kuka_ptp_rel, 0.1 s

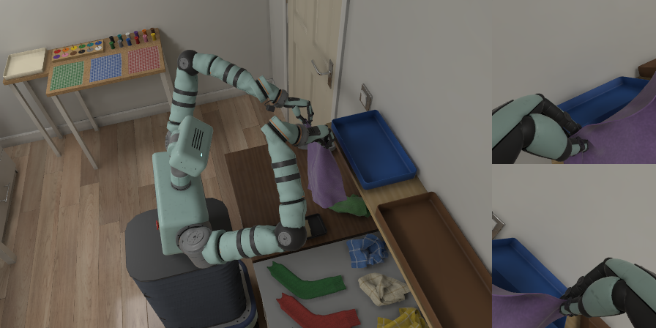R joints 115 49 -36 94 109 -135 107, 526 -101 1334, 38 6 -92, 93 0 38, 0, tips 13 36 105, 19 42 106, 3 40 106. L joints 170 63 -137 107 114 -29 86, 535 77 1254, 26 -47 -84, -96 -1 -29, 0, tips 12 -35 104, 18 -41 105, 3 -38 105. Torso joints 202. Base. Camera 181 -884 2262, 8 64 -76, 97 -22 -9

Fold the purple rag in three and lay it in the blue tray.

R: PTP_REL {A1 -1.05, A2 0.46, A3 0.87, A4 1.05, A5 -1.36, A6 0.53, A7 -0.94}
L: PTP_REL {A1 -0.10, A2 -0.30, A3 2.12, A4 -0.49, A5 -2.39, A6 -4.09, A7 2.72}
